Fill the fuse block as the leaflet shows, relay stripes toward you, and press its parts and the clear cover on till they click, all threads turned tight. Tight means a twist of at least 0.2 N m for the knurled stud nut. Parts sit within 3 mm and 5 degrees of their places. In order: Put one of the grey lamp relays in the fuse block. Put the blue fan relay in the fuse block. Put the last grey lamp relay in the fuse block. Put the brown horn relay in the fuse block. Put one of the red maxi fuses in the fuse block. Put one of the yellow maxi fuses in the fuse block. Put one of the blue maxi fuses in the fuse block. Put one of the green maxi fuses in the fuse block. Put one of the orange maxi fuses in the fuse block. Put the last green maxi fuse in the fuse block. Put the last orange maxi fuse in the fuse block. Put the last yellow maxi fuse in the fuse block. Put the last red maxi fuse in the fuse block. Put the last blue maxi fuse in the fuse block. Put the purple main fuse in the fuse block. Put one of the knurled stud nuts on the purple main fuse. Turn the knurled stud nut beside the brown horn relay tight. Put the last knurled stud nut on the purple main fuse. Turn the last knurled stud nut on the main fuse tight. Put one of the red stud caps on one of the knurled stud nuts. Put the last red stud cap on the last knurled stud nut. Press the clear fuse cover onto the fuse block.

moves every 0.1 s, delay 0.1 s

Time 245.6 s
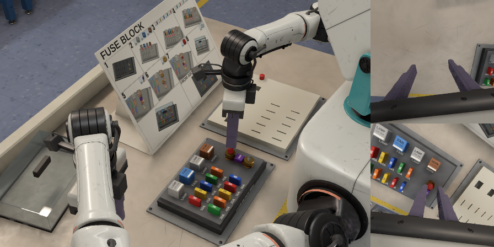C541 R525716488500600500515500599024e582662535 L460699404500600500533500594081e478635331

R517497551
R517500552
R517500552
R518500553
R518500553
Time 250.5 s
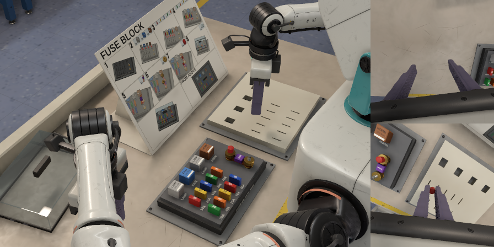C541 R541717513500600501515499599013e609662542 L460700404500600500533500594081e478635331

R489501447
R489501448
R491501452
R493502463
R495503476
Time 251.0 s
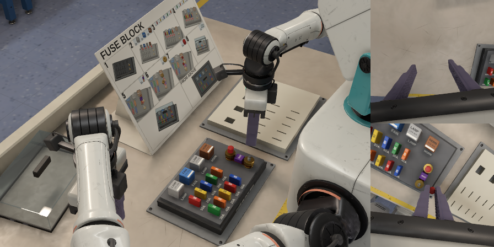C541 R536717485500600501515499599013e588662537 L460699404500600500533500594081e478635331

R497502488
hold
hold
hold
R500503500
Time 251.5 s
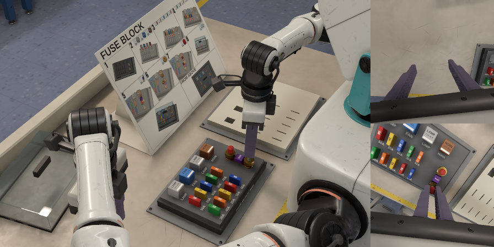C541 R534718478500600500515500599013e582663534 L460699404500600500533500594081e478635331

R501506500
R501507501
R500507501
R500506500
R500506500
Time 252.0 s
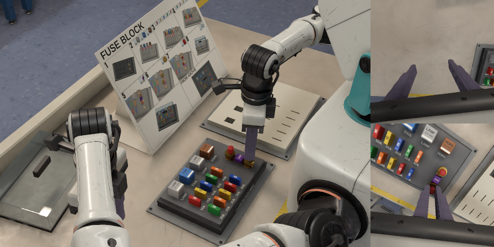C541 R534721478500600500515500599013e583665535 L460699404500600500533500594081e478635331

R500507500
R500508500
R500509500
hold
R500503500
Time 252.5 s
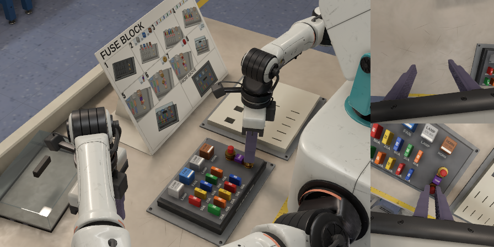C541 R534723478500600500515500599013e583666535 L460699404500600500533500594081e478635331

R500498500
R500497500
hold
hold
hold
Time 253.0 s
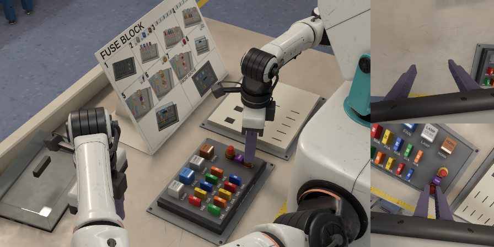C541 R534723478500600500515500599013e583666535 L460699404500600500533500594081e478635331

R500497500500500500511 L495500507500500501500
L489500515501500503500
L481501526502500505500
L473501535503500507500
L469501541503500508500e490486535
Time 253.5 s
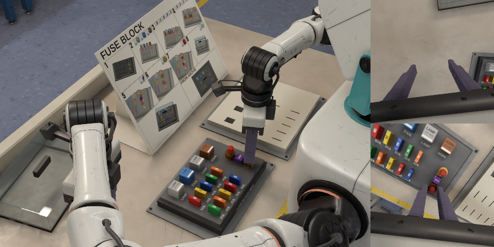C541 R534722478500600500515500599024e583665535 L454699412495600502533500594081e476633336

L468500543503500508500e491487538
L467500544503500509500e492492538
R500500500 L466501544504500509500e493496538
R500493500 L467501544504500509500e495497538
R500484501 L467500544504500510500
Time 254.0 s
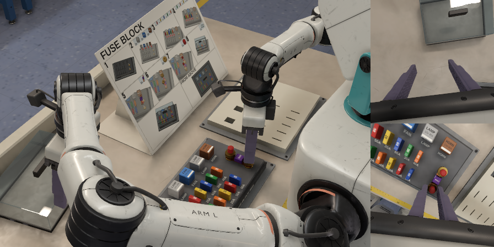C541 R534721478500600500515500599024e583665535 L436700436481598507533500594081e471627357

R501473505e503480503 L466501544504500511500
R502465512 L466503544505500512500
R505469526e522473509 L467507543505500511500
R508479538 L469512541504500510500
R510488545 L473520537
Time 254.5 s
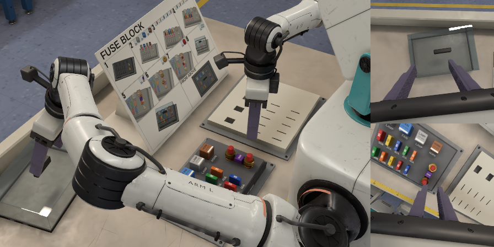C541 R536707486500600500515500599024e587655537 L418702459463592513533500594081e470629379

R511494548 L478527530501500503500
R510498548 L487526517
R510500548 L495520506
R511500548 L498510501
R510500548 L499504500
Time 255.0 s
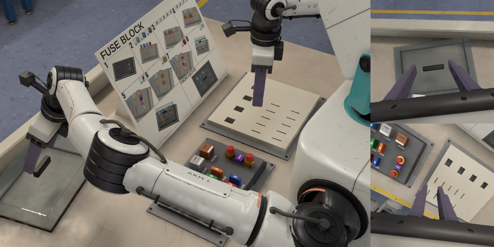C541 R542704512500600499515501599024e607655542 L411714470460590514533500594081e470639394

R509500546
R509500542
R507500532
R505500521
R502500510
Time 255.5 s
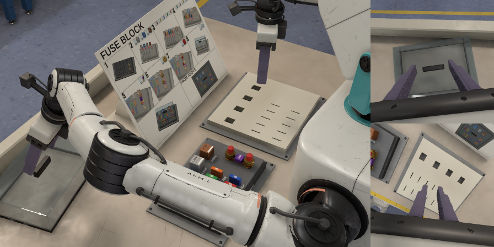C541 R546704534500600499514501599024e618656542 L411715470459590514533500594081e470640394

hold
hold
hold
R500500500 L500507501
L500514502
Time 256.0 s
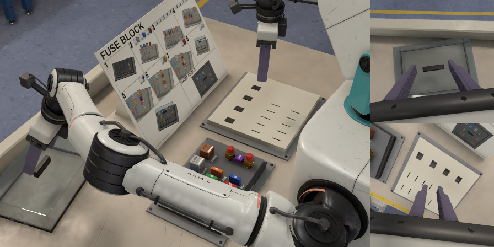C541 R547704535500600500515500599024e619656542 L410715470459590514533500594081e470640394

L501517501
L501516500
L500509500
L500503500
hold
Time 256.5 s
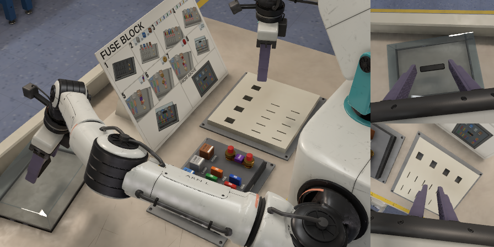C541 R547704535500600500515500599024e619656542 L411722470459590514533500594081e469643395

L500500500500501500460
L500500500500500500460
L500500500500500500460
L500500500500500500460
L500500500500500500490
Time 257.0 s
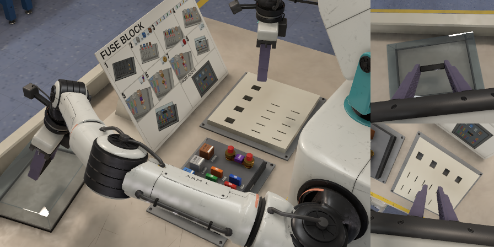C541 R547704535500600500515500599024e619656542 L411722470459590515534500594060e469643395

L500500500500500500490
L500500500500500500490
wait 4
L500491500
L501480500
L507464498
L515455495
L528458492e505468480
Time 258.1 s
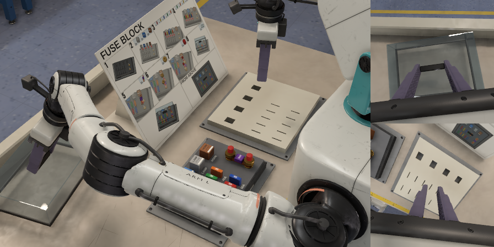C541 R547704535500600500515500599024e619656542 L412714470459590514534500594060e470639393

L540469489e505470477
L548482485e505475475
L552491484e505479477
L553497484e505483481
L553499484e506485485
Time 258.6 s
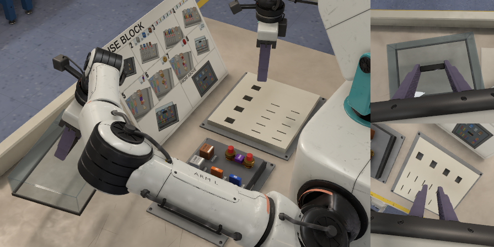C541 R547704535500600500515500599024e619656542 L434699463459590515534500594060e472624380

L554500484e506486488
L554500484e507487492
L554500487e508487497
L555500490e509487504
L556500496500502499500e510486512
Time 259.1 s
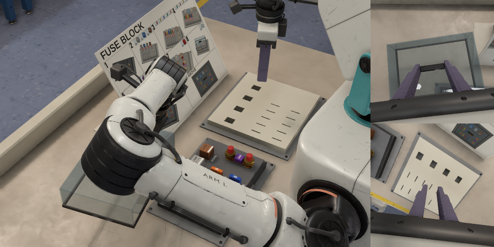C541 R547704535500600500515500599024e619656542 L463699455459590515534500594060e476616375

L556500502500504499500
L556500510500505499500
L554500516499507500500
L552500523499508500500
L550502526500508499500e520494538
